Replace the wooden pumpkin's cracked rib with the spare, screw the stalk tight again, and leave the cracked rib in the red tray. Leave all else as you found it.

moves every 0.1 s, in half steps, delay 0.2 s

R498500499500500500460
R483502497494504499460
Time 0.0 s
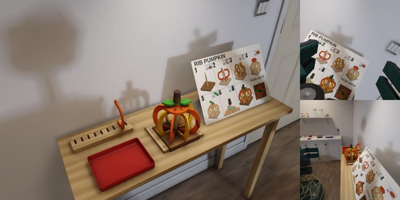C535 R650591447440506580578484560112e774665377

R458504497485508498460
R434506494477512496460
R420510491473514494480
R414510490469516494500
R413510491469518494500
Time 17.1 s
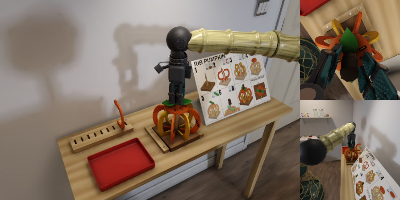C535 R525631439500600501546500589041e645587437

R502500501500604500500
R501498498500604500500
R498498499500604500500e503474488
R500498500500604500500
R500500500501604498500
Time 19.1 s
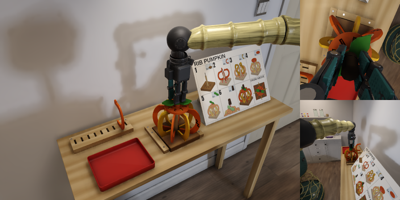C535 R525631439500600500551501414026e646571429

R500500500500396500500
R500500500500394500500
R500500500498394499500
R500500500498396499500e496534516
R500500500500396500500
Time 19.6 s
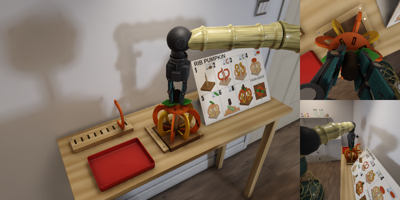C535 R525631439500600500600500492026e646580434

R500500500500394500500
R498500499500394500500
R498500499500396500500e496530511
R498500499500396500500
R500500500500396500500
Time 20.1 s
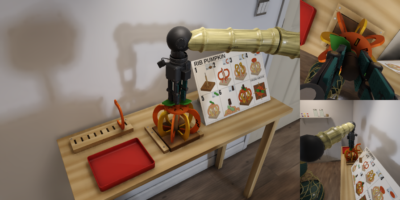C535 R525631439500600501562500579026e645588437

R500500500500394500500
R498500499498394499500e494528510
R498500499498396499500
R498500499500396500500
R498500499500394500500
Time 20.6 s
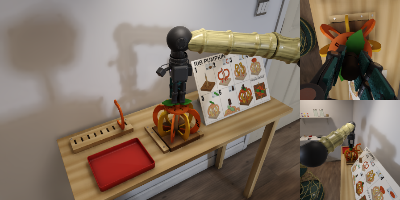C535 R525631439500600500468500595026e644594439

R498500499498394499500e494526506
R498500499498396499500
R498500499500396500500
R498500499498394499500
R498500499498394499500
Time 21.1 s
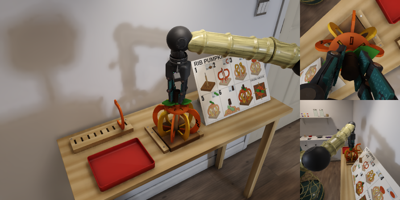C535 R525631439500600501403500525026e643600441

R498500499500396500500e494522506
R498500499500396500500
R498500499500400500500
R498500499500434500500
hold
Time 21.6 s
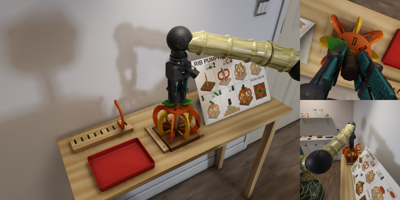C535 R525631439500600500426500433026e642605442

R500500500500496500500
hold
hold
R498500499500500500514
hold
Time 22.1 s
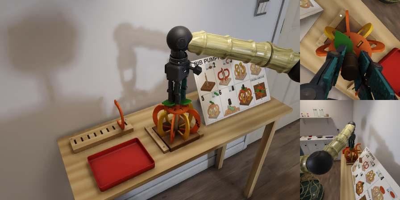C535 R525631439500600500440500420026e642605442

hold
hold
R501500498500506500500
R500500500500540500500e500500500
R500498500500580500500
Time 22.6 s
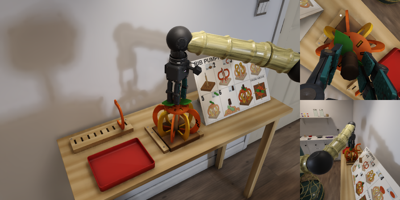C535 R525631439500600500439500421040e642605442

R500498500500600500500
R501498498500604500500
R501500498500606500500e502486497
R500500500500606500500
R500500500500604500500
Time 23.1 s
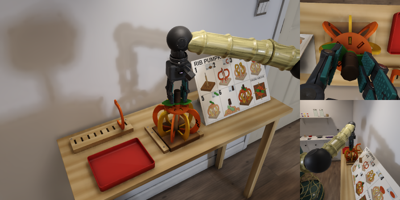C535 R525631439500600500400500497040e643601441

R498498499500604500500
R498498499500604500500e503482495
R500498500500604500500
R500500500500604500500
R501498498500606500500e504478493
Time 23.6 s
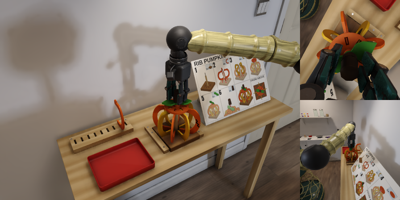C535 R525631439500600500442500582040e644595440

R499498497501606498500
R500500500500604500500
R500500500500604500500e504480493
R500500500500604500500
R498500499500604500500
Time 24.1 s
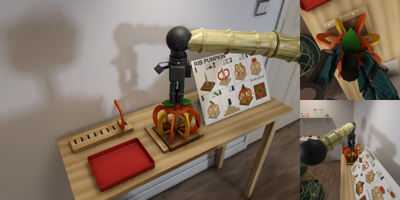C535 R525631439500600500537500593040e645589438

R500498500501606498500e502474489
R501498498503606499500
R500498500502604501500
R500498500500604500500
R500498500500604500500e501474487
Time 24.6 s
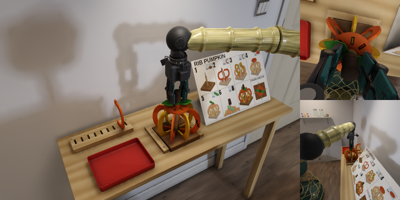C535 R525631439500600500598500520040e645582434

R500500500500604500500
R500500500500604500500
R501498498501606498500e498468483
R499498497500600500500
R500500500500564500500
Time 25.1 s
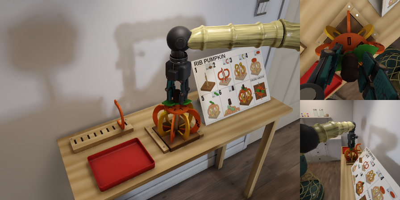C535 R525631439500600500570500429040e645573430

R500498500500524500500
hold
hold
R500500500500500500460
hold
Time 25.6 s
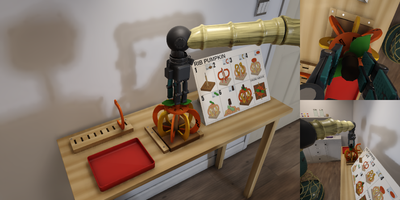C535 R525631439500600500547500412040e645571429

hold
hold
R500500500500494500500
R500500500500460500500
R498500499500420500500
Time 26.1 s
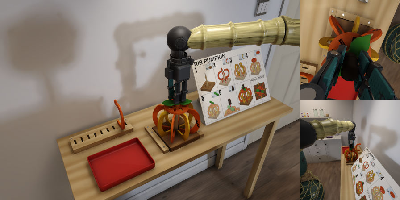C535 R525631439500600500548500412026e646571429

R498500499500400500500e501534519
R498500499500396500500
R498500499500394500500
R498500499500394500500
R498500499499394502500e500534516
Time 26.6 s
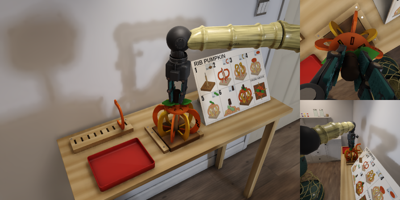C535 R525631439500600501598500481026e646578433

R500500500499396502500
R501500498500396500500
R501500498500396500500e496532514
R500500500498394499500
R500500500498394499500
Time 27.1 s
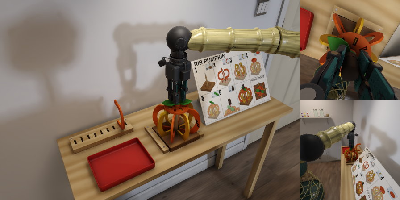C535 R525631439500600501569499572026e645587437

R499500497500396500500
R498500499499396502500
R500500500497394501500e497528510
R500500500498394499500
R500500500500396500500
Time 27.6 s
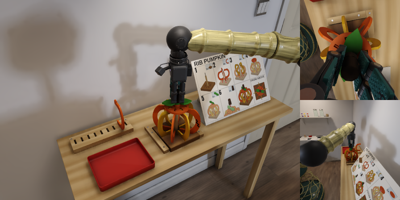C535 R525631439500600500477500597026e644593439

R498500499500396500500e495528509
R498500499498396499500
R498500499498394499500
R498500499500394500500
R500500500500396500500
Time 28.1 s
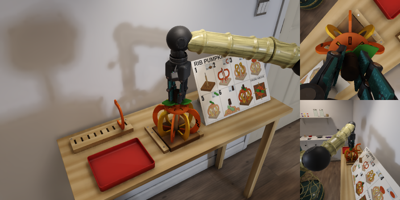C535 R525631439500600500406500534026e643599441

R500500500498396499500e493522505
R498500499500396500500
R498500499500394500500
R498498499500400500500
R498498499500436500500
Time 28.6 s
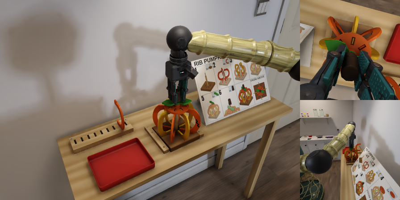C535 R525631439500600500420500440026e642604442

R500500500500476500500
hold
hold
R498490499
R498482499e500482496
Re500482496
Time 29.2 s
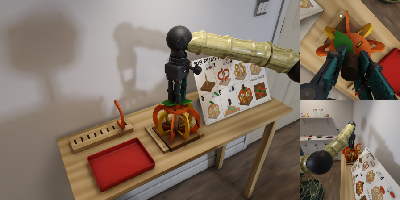C535 R525631439500600500440500420026e641605442

R501494498
hold
hold
R511476493e517462491
R526458483500502500500e536426481
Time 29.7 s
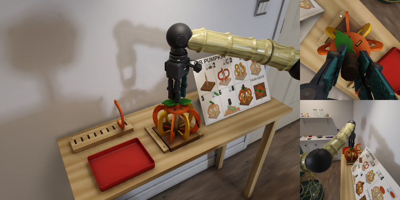C535 R525628439500600500440500420026e642602442

R558472467500506500500e565438487
R583510456500508500500e587480501
R591542462498508499500
R588560467498508499500
R581574475498508499500
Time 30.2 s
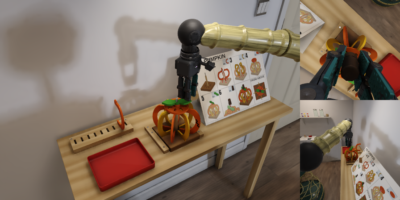C535 R539626432500600501437501423026e660592440

R575582486498508499500
R565592498498506499500
R554598506498506499500
R542602511498508499500e546558508
R532604512500508500500
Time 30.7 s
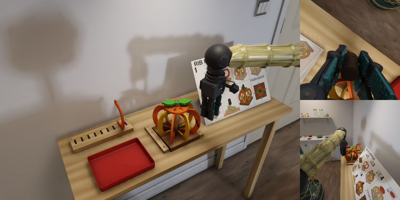C535 R559648428500600501432500427026e680603442

R521602507500506500500
R511590502500504500500
R503564499
R500538500
R500518500
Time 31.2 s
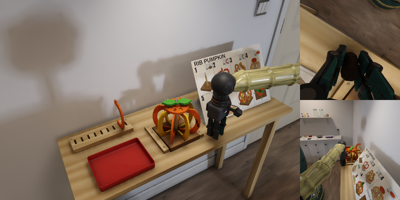C535 R566674430500600500428500431026e685615444

hold
hold
R498502499500500500521
hold
hold
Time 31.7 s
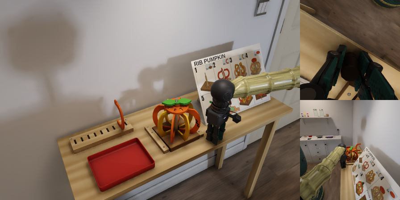C535 R566677430500600500428500431026e686616444

hold
hold
hold
R500468500500500500503
R500436500498502499500e500476496
R499424497495510501500e503478495
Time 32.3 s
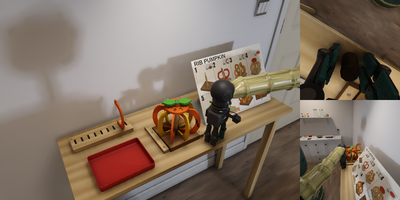C535 R566677430500600500428500431047e686615443

R497432494491518504500e503482495
R497444494486526504500
R495454493484532504500
R495458493483534506500
R495458493483534506500
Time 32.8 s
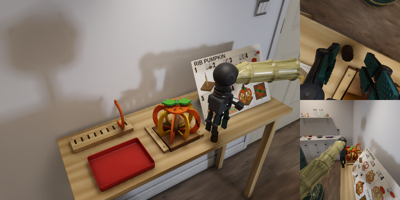C535 R565659429496600492418493444050e688610442

R493456492483536506500
R492458491483536506500
R491458492484534507500
R491458492484534507500
R491458492483534506500
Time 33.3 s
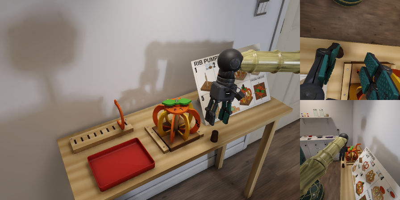C535 R563648427486597480405481476050e692608441

R488458493483534506500
R487458495483534506500
R486458496483534506500e514500496
R486458496483534506500e514500496
R482460499484534507500e511500497
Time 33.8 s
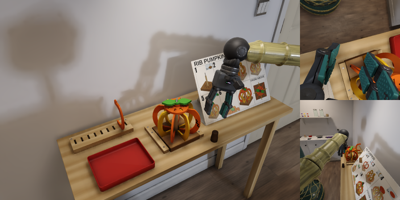C535 R560636425472592472404474511050e696606439

R479460500484534507500e512494495
R477462503483534506500
R475464507483534506500
R474466508484534507500
R471470511483534509500
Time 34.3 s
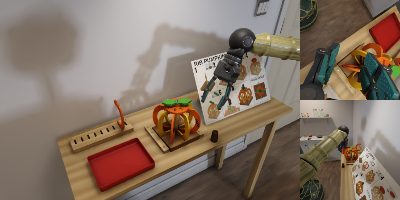C535 R555626426457585469415473545050e698604438

R470472513483534509500
R467478518483534506500
R464482519483536506500
R463488520484536507500
R463492520484534507500
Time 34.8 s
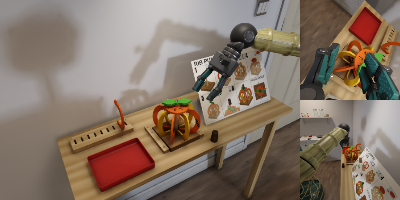C535 R547618430442577472436478574050e697602438

R462496522484534507500
R461500524484534507500
R464506523484534507500
R466512520484536507500
R468518516484534507500
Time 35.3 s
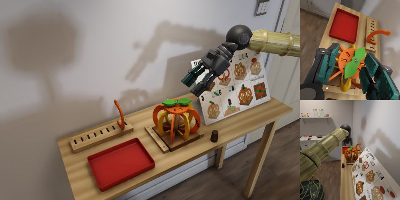C535 R537617436430569482464488593050e695600438

R472520512487530506500
R483518506491522504500
R490512501494514503500
hold
hold
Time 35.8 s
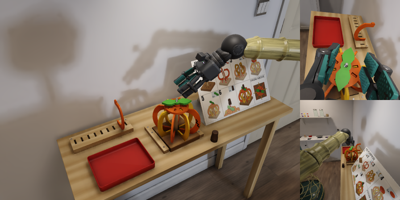C535 R530621440423564493490499600050e694597437

hold
R483522497
R468542495501502498500
R471548497
R485536498
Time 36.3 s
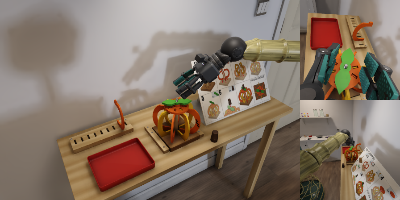C535 R527625439423563494492500600050e691598438

R497520498
hold
hold
hold
hold
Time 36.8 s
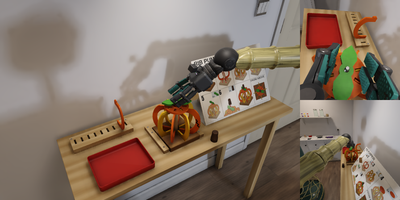C535 R524631439423564494492500600050e689599439

hold
R499500497500500500460
R499500497500500500460
R500500500500500500460
R500500500500500500473
hold
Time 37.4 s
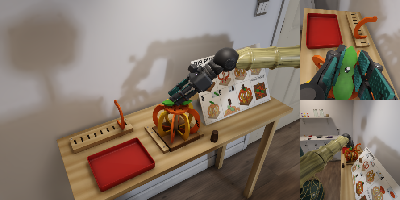C535 R524631439423564494492500600027e689599439

R498498499
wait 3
R500484500
R500470500
R499460497
R499462497
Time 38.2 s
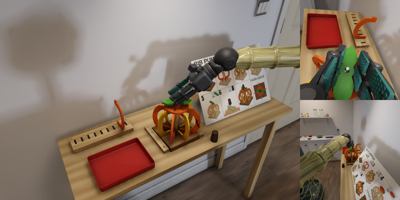C535 R524629439423564494492500600027e689598438

R500476500
hold
hold
hold
R527496502500504500500
